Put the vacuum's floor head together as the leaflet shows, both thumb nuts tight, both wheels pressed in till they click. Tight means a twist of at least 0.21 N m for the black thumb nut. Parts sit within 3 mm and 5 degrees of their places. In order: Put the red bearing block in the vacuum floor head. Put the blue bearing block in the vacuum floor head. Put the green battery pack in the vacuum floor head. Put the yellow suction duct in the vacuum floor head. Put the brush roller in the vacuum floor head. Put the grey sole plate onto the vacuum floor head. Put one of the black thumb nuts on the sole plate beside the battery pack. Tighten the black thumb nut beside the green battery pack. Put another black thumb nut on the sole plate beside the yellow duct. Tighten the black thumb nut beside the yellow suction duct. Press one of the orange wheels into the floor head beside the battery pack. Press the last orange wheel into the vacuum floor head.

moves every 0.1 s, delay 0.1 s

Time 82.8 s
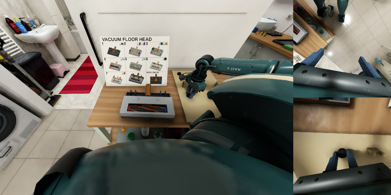C548 R565613354500600500473500596027e614538301 L410537272500600501418501443110e384497203 E466549

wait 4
R500494500
R500486500
R500473500
R499464499e502504493
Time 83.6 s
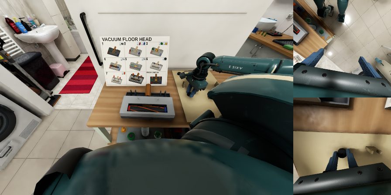C548 R565609354500600500473500596027e614538301 L410537272500600501418501443110e384497203 E466549

R496460499500497500500
R490463498500491500500
R474475495500478499500
R458488492500465499500
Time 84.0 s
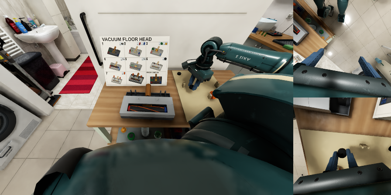C548 R562594353500600500465500594027e615539299 L410537272500600501418501443110e384497203 E466549

R449497490500457500500
R447500489500455500500
R447501489500455500500
R447501489500455500500
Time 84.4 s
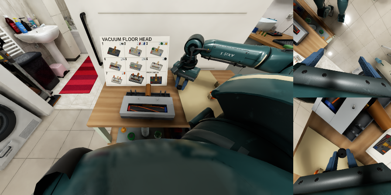C548 R541592349501600500417500556027e608538312 L410537272500600501418501443110e384497203 E466549

R448500489499455500500
R448500489499455500500e464496536 Le500500501
R448500489500455500500e461494534
R448499490500455501500
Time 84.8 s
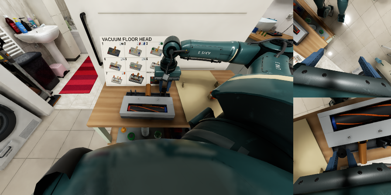C548 R519592344501600500400501494027e595537327 L410537272500600501418500443110e384497203 E466549

R448500489500455500500
R448500489500456500500
R451502490500458500500
R457504491500463501500
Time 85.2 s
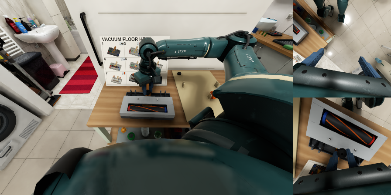C548 R498592340501600500424500436027e575536340 L410537272500600501418501443110e384497203 E466549

R472509494500475501500
R487511497500488501500
R497508499
hold
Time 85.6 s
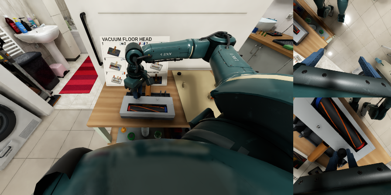C548 R488596337500600500447500415027e563538344 L410537272500600501418501443110e384497203 E466549

hold
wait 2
R500501501
R500503501
R501504501
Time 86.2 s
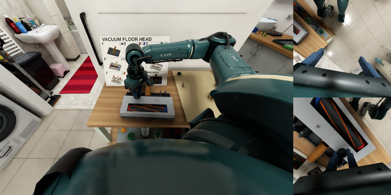C548 R488596338500600500447500415027e563538344 L410537272500600501418501443110e384497203 E466549

R501505501e500499501
R500505501e499498500
R499505500
R500506500
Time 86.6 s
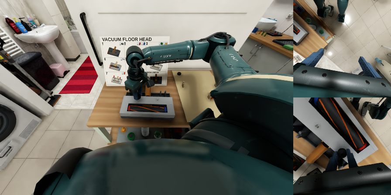C548 R488598338500600500447500415027e563538344 L410537272500600501418501443110e384497203 E466549

R500506500
R500505500
R500506500
R501505500
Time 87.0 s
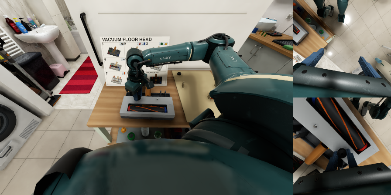C548 R488601338499600500447499415027e563539344 L410538272500600501418501443110e384497203 E466549

R500500500
R501500500
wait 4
R501500500500502499500
R502501500501514499500
R502501500501528499500
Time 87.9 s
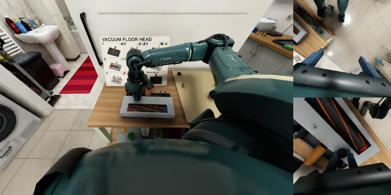C548 R488601338500600500444500417027e563539344 L410537272500600501418501443110e384497203 E466549

R502502500500543499500
R502502500500554499500
R501502500500559499500
R501502500500560500500e499500500
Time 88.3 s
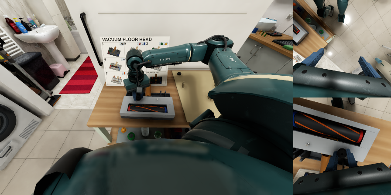C548 R488601338500600500403500477027e562540344 L410537272500600501418501443110e384497203 E466549

R501502500500560500500
R501502500500560500500
R501502500500561500500
R501502500500561501500e501500500
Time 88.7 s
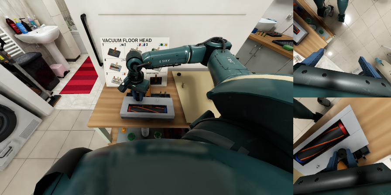C548 R488602338501600500418501558027e562542344 L410539272500600501418501443110e383497203 E466549

R501502500500560501500
R501502500500560501500
R501502500500560501500
R501502501500560501500
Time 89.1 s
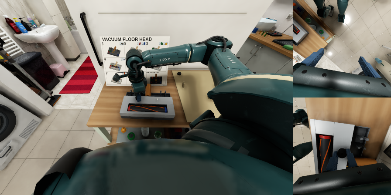C548 R488601338501600500479500598027e562541344 L411537272500600501418501443110e384497203 E466549

R501502501501560500500e500501500
R501502501501561500500
R501502501500561500500
R501502501500560500500e500501500
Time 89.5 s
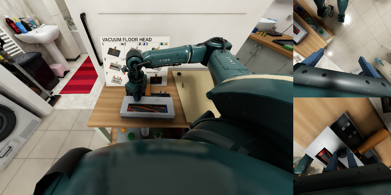C548 R488601338501600500560500580027e562542344 L410538272500600501418501443110e384497203 E466549

R501502501501560500500
R501502501501560500500
R501502501501560501500
R501502501500560501500e501501499
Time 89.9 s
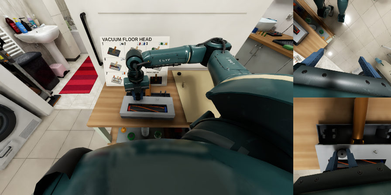C548 R488601338501600500600499508027e562542344 L410537272500600501418501443110e384497203 E466549

R501502501500561501500 Le500500500
R501502501500559501500e501499500
R501502501500551500500
R501502501500540500511
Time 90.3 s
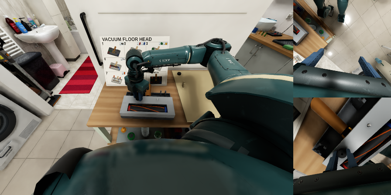C548 R488601338501600500568500426027e562542344 L411537272500600501418501443110e384497203 E466549

R501502501500523500500
R500500500500509501500
hold
R500500500500498500500
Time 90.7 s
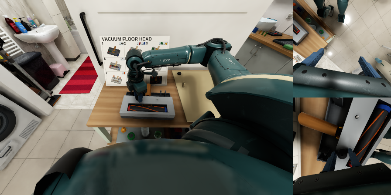C548 R488601338500600500551500414038e562543344 L411537272500600501418501443110e384497203 E466549

R500500500500486499500
R500500500500472499500
R500500500500457500500
R500500500500447500500
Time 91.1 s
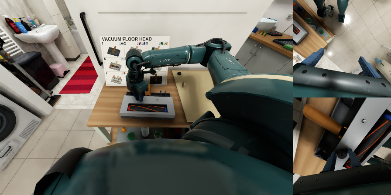C548 R488601338501600500572499431038e562543344 L410537272500600501418501443110e384497203 E466549

R500500500500443500500e500496500
R500499500500442500500
R500499500500441499500
R500500500500441499500
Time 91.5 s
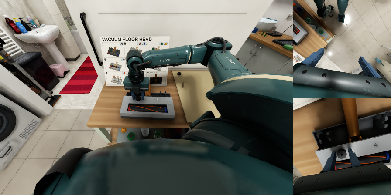C548 R488601338501600500600499505038e563542344 L410537272500600501418501443110e384497203 E466549

R500500500500441500500
R500500500500442500500
R500500500500442500500e500497500
R500500500500442499500
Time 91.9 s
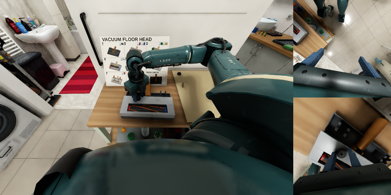C548 R488601338501600500563499577038e563542344 L410537272500600501418501443110e384497203 E466549

R500500500500441499500
R500500500500441499500
R500500500500442500500e501496500
R500500500500442500500
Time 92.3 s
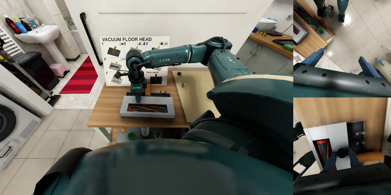C548 R488601338501600501485500599038e562541344 L410537272500600501418501443110e384497203 E466549

R500500500500441499500
R500500500500441499500
R500500500499442499500
R500500500499442499500
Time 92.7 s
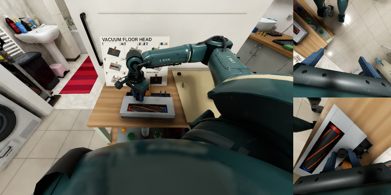C548 R488601338501600500411501546038e562541344 L410538272500600501418501443110e384497203 E466549

R500500500500442500500e500497500
R500500500500441500500
R500500500500441499500
R500500500500442499500
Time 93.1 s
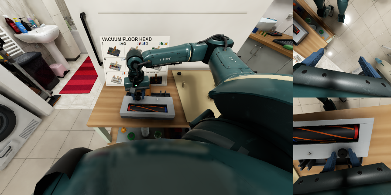C548 R488601338501600500403501475038e562540344 L410537272500600501418501443110e384497203 E466549

R500500500500442499500
R500500500500443499500e500495501
R500500500500451500500
R500500500500462500480
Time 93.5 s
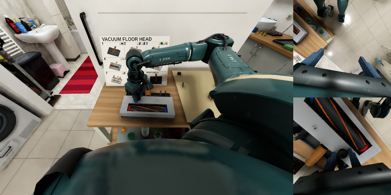C548 R488601338501600501452501412038e562539344 L410537272500600501418501443110e384497203 E466549

R500500500500478500500
hold
hold
R500500501500500500500
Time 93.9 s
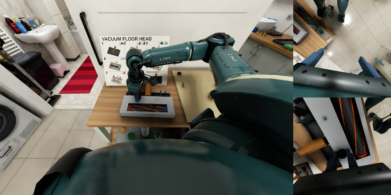C548 R488601338500600500477500403027e562538344 L410537272500600501418501443110e384497203 E466549

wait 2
R500500500500514500500
R500500500500529500500
R500500501500544500500
R500500501500552500500
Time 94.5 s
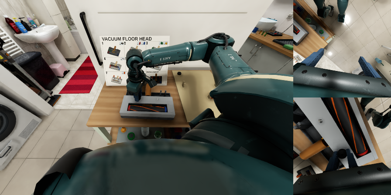C548 R488601338501600500452501412027e562539344 L410537272500600501418501443110e384497203 E466549

R500500501500557501500
R500500501500558501500e501498500
R500500501500559501500
R500500501500559501500
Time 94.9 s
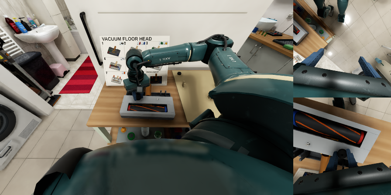C548 R488601338501600500407501464027e562539344 L410537272500600501418501443110e384497203 E466549

R500500501500559501500
R501500501501558501500
R501500500501558501500
R501500500501559501500e502501499
